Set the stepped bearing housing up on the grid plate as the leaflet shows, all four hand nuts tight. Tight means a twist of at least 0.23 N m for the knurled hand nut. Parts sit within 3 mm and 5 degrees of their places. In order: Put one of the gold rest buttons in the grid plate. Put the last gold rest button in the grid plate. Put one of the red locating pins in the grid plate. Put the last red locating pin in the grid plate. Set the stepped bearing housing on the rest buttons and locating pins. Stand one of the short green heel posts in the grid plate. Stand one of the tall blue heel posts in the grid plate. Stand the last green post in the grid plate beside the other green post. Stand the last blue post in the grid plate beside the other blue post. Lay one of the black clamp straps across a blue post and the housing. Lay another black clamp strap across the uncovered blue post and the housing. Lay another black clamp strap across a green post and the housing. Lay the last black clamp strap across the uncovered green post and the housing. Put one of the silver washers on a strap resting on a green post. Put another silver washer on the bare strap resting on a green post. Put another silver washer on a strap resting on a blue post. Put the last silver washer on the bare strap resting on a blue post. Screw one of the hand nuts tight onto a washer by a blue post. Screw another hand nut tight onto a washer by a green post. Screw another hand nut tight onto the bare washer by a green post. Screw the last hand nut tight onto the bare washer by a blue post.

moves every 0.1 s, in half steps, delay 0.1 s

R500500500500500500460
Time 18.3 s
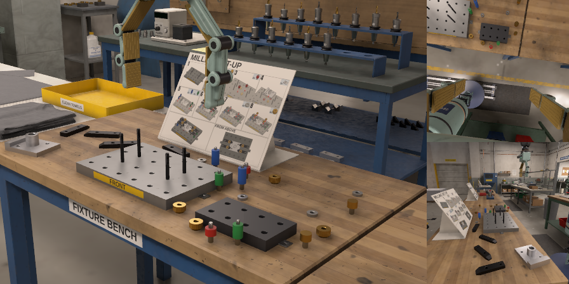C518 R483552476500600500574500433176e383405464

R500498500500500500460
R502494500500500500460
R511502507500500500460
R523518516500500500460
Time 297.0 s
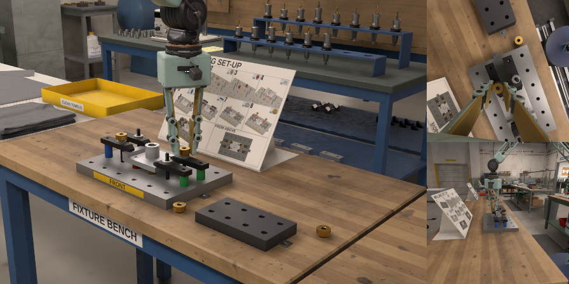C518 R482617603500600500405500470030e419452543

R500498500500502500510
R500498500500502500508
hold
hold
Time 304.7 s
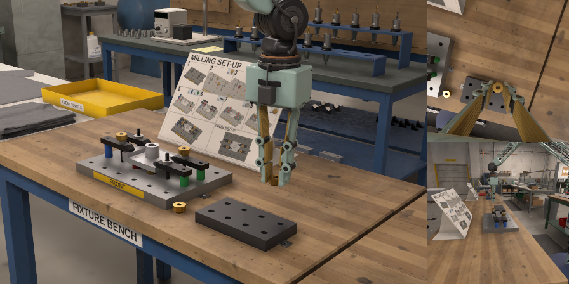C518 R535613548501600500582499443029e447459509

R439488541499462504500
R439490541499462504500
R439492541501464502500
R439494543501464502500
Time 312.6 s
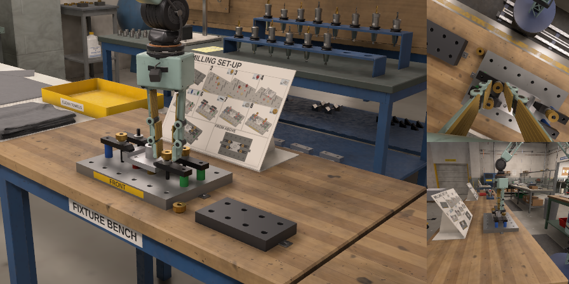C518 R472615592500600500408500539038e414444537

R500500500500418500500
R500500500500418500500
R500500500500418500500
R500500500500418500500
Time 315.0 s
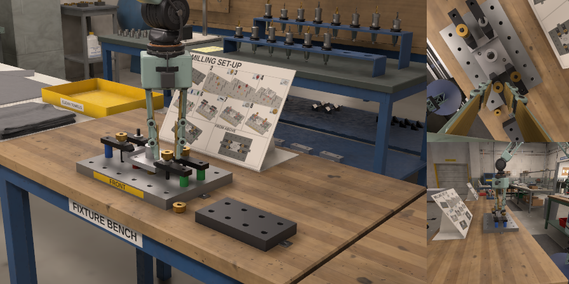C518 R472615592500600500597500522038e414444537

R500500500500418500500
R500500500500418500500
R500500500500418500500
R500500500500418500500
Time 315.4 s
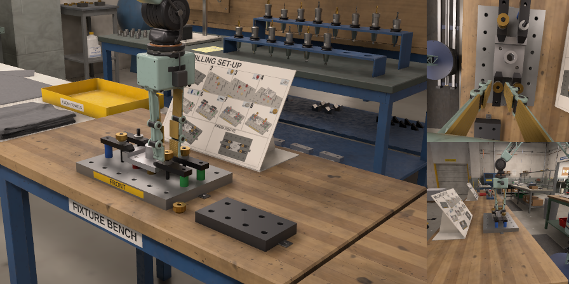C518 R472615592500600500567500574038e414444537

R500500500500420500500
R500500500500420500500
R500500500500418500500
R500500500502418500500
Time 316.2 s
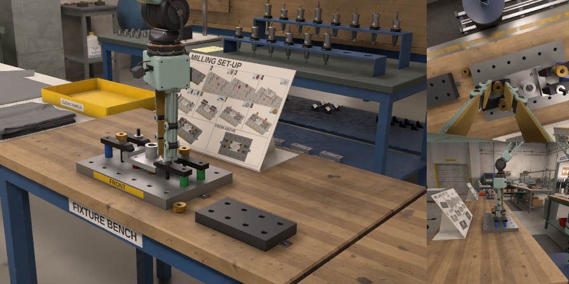C518 R472615592500600500455500589038e414444537

hold
R500500500500502500462
hold
hold
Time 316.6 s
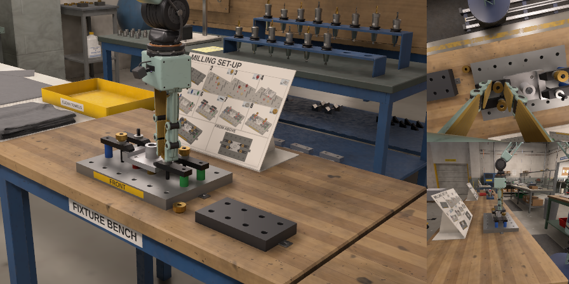C518 R472615592500600500453500588038e414444537

hold
hold
hold
R500500500500504500500
R500500500500530500500
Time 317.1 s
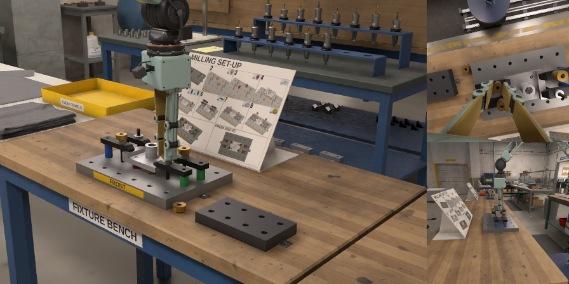C518 R472615592500600500453500588029e414444537

R500500500500562500500
R500500498500578500500
R500500498500582500500
R500500498500582500500
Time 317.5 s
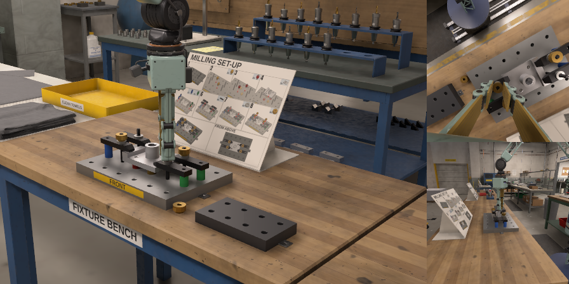C518 R472615592500600500482500598029e414444537

R500500500500582500500
R500500498500582500500
R500500498500582500500
R500500498500582500500
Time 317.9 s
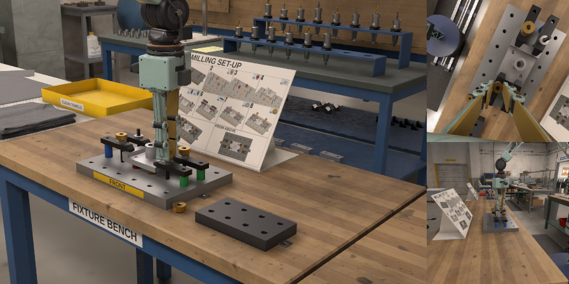C518 R472615592500600500549500587029e414444537

R500500498500582500500
R500500498500582500500
R500500498500582500500
R500500498500582500500
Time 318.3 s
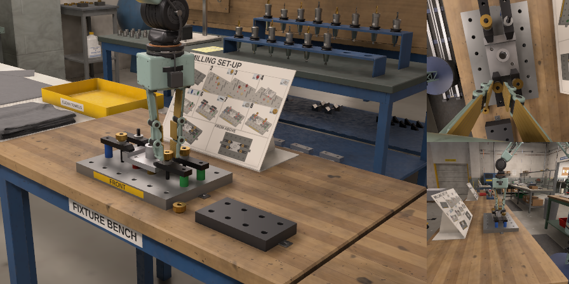C518 R472615592500600501590500543029e414444537

R500500498500582500500
R500500498500580500500
R500500498500580500500
R500500498500582500500
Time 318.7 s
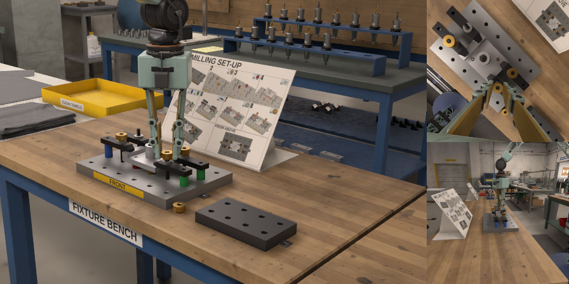C518 R472615592500600500600500491029e413444537

R500500498500582500500
R500500498500582500500
R500500498500582502500
R500500498500582502500
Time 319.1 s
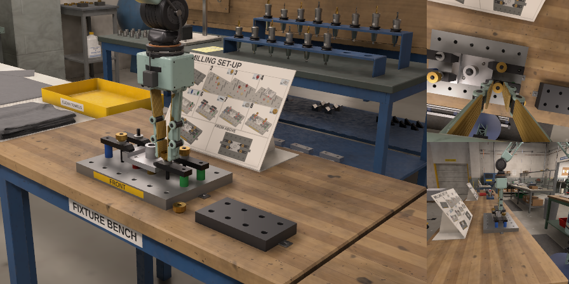C518 R472615592500600500576500435029e413444537

R500500498500582500500
R500500498500580500500
R500500498500580500500
R500500498500582500500
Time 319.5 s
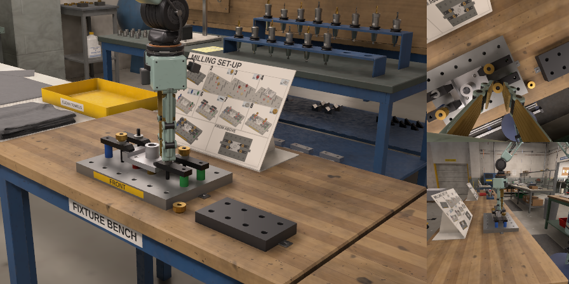C518 R472615592500600500518500402029e414444537

R500500500500582500500
R500500500500582500500
R500500500500582500500
R500500498500582500500
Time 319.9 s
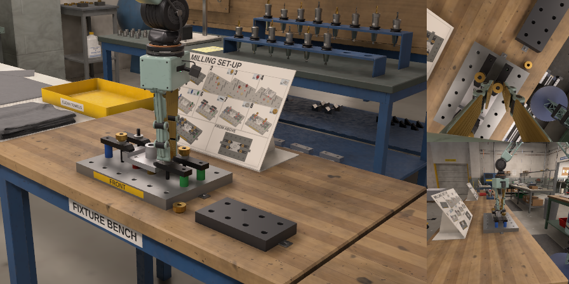C518 R472615592500600500458500409029e414444537

R500500498500582500500
R500500500500582500500
R500500500500582500500
R500500500500580500500
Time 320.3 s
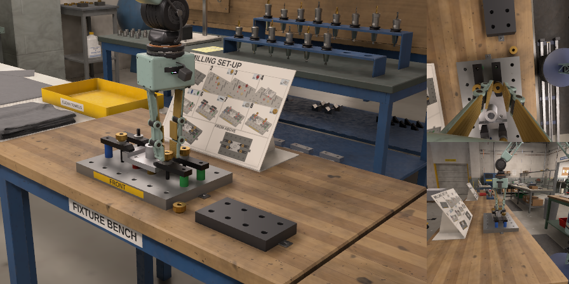C518 R472615592500600500413500451029e414444537

R500500500500582500500
R500500500500582500500
R500500500500582500500
R500500500500582500500
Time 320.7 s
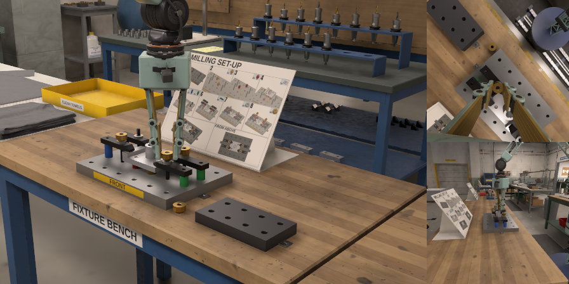C518 R472615592500600500400500510029e414444537

R500500500500566500500
R500500500500534500500
hold
hold
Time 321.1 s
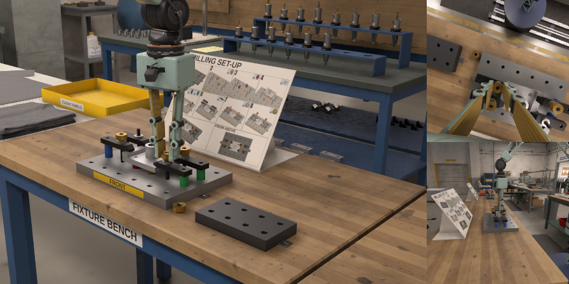C518 R472615592500600500415500553029e414444537

R500500500500500500510
R500500500500500500509
hold
hold
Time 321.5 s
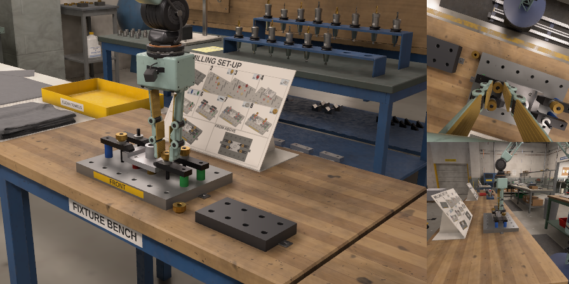C518 R472615592500600500415500553038e414444537

R500500500500496500500
R500500500500468500500
R500500500500436500500
R500500500500420500500
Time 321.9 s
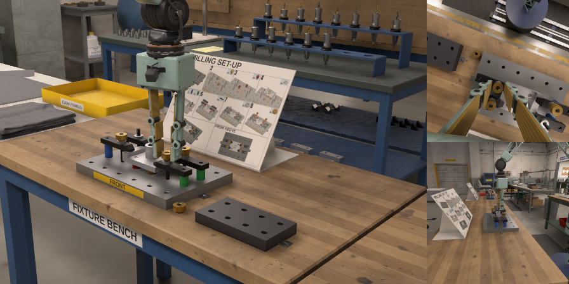C518 R472615592500600500411500545038e414444537

R500500500500418500500
R500500500500420500500
R500500500500418500500
R500500500500418500500
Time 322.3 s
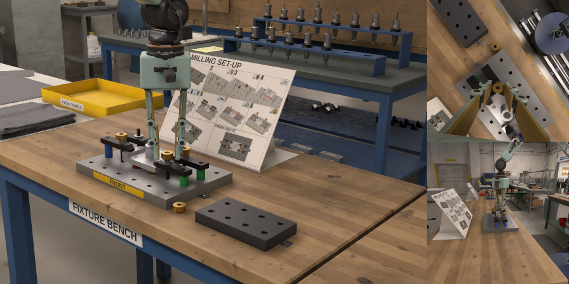C518 R472615592500600500401500486038e414444537

R500500500500418500500
R500500500500418500500
R500500500500420500500
R500500500500420500500
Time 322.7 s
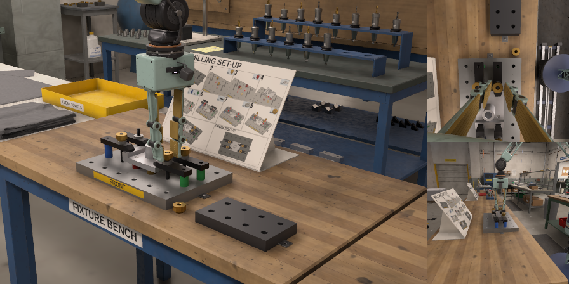C518 R472615592500600500422500437038e414444537

R500500500500418500500
R500500500500418500500
R500500500500418500500
R502500500500418500500
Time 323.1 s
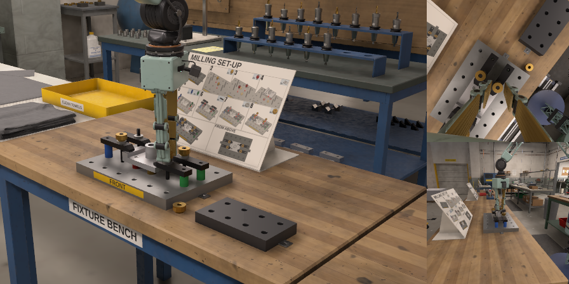C518 R472615592500600500472500404038e414444537

R502500500500420500500
R500500500500420500500
R500500500500418500500
R500500500500418500500
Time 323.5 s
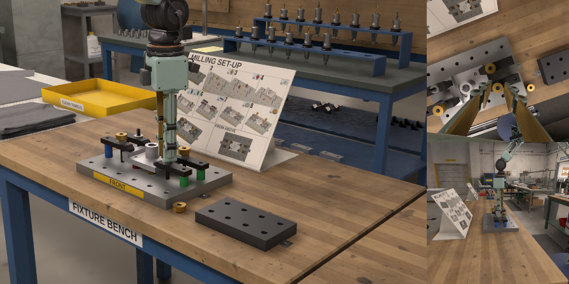C518 R472615592500600500540500408038e414444537

R500500500500420500500
R500500500500420500500
R500500500500418500500
R500500500500418500500
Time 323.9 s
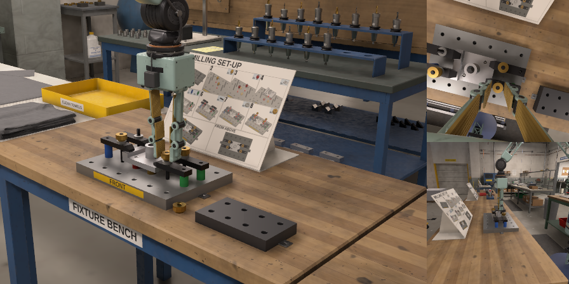C518 R472615592500600500585500448038e414444537

R500500498500418500500
R500500498500418500500
R500500500500418500500
R500500500500420500500
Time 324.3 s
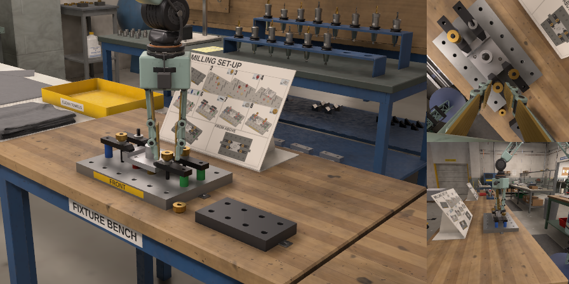C518 R472615591500600500600500507038e414444537

R500500500500420500500
R500500500500418500500
R500500500500418500500
R500500500500418500500
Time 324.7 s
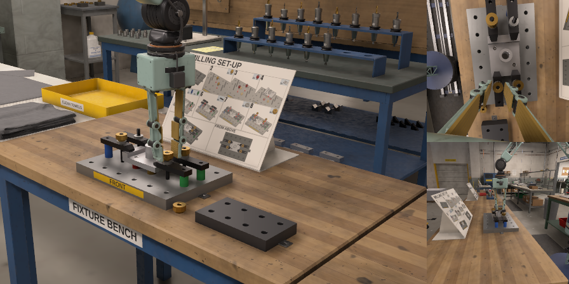C518 R472615592500600500578500563038e414444537

R500500500500418500500
R500500500500418500500
R500500500500420500500
R500500500500420500500
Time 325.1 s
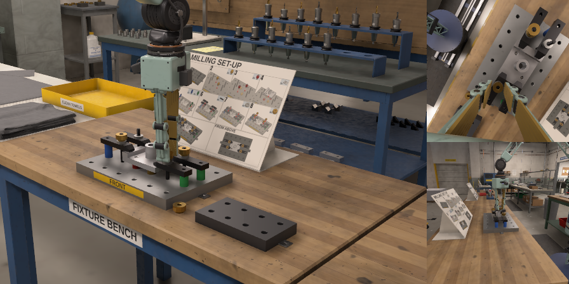C518 R472615592500600500534500594038e414444537

R498500500500418500500
R498500500500418500500
R500500500500434500500
R500500500502466500500
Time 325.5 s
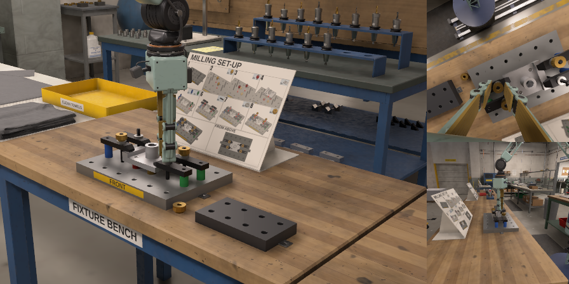C518 R472615591500600500466500594038e414444537

R500500500
hold
R502500500500502500462
hold
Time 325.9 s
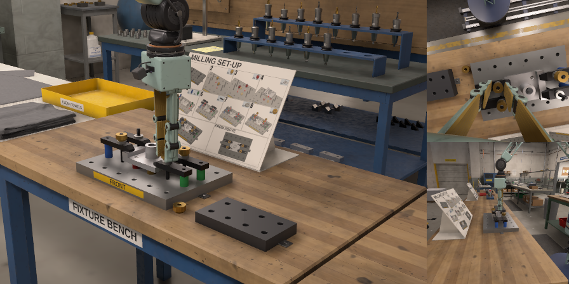C518 R472615592500600500452500588038e414444537

R500500500
hold
hold
hold
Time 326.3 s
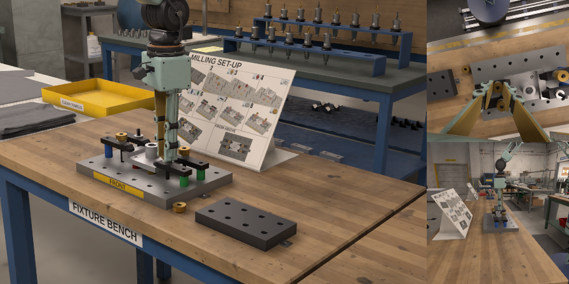C518 R472615592500600500453500588029e414444537

R500500500500514500500
R500500498500546500500
R500500498500572500500
R500500498500582500500
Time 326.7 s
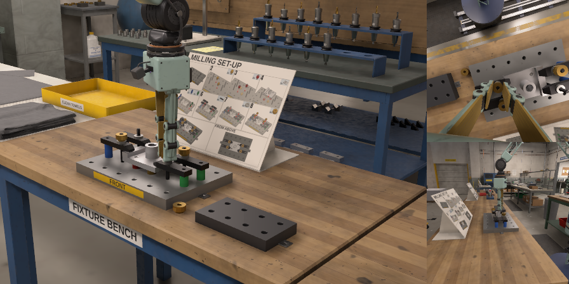C518 R472615592500600500467500594029e414444537

R500500500498584500500
R500500500498582500500
R500500500500582500500
R500500498500582500500
